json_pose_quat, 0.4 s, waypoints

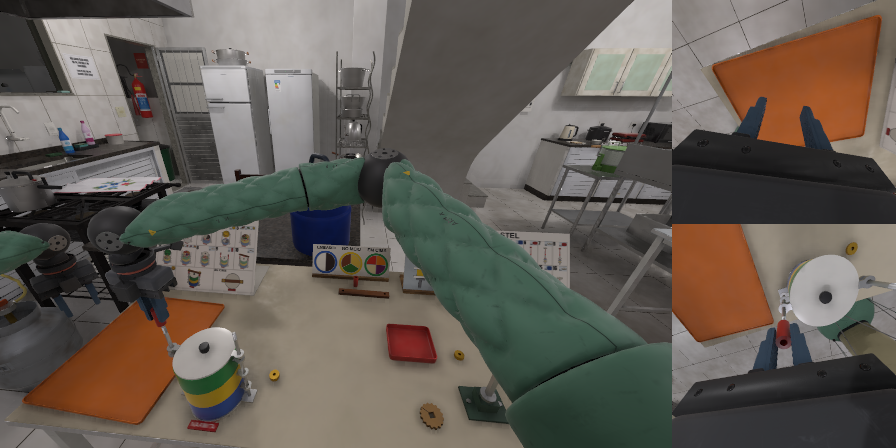R 633 277 279, 0 0 -100, -39 -92 0, 18. L 820 557 181, -1 0 -100, 66 -75 0, 48. Base. Camera 154 -12 710, 87 -20 -46, -22 -98 1
{"right": {"position": [0.633, 0.277, 0.279], "rotation": [0.002, 0.980, -0.199, -0.002], "gripper": 0.018}, "left": {"position": [0.820, 0.557, 0.181], "rotation": [0.000, -0.935, -0.354, 0.003], "gripper": 0.048}, "base": [0.000, 0.000, 0.000]}

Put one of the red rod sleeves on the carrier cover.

{"right": {"position": [0.634, 0.276, 0.270], "rotation": [0.002, 0.980, -0.201, -0.002], "gripper": 0.000}, "left": {"position": [0.819, 0.557, 0.182]}}
